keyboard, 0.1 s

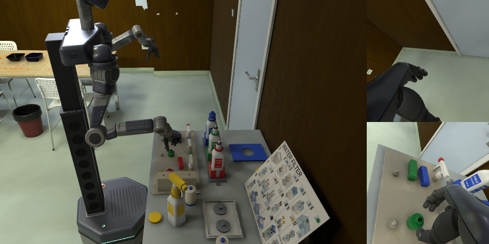R -68 921 1216, 0 100 0, 48 0 87, 41, tips 15 19 125, 23 75 126, 6 75 125, -10 40 66, -21 39 59. L -218 673 1932, 0 100 0, -59 0 -81, 96, tips 15 12 123, 21 -106 124, 4 -106 125, -13 -107 122, -28 -104 102. Base. Camera 986, 0 53 85, 100 0 0

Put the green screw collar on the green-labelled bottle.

R> f4 x1
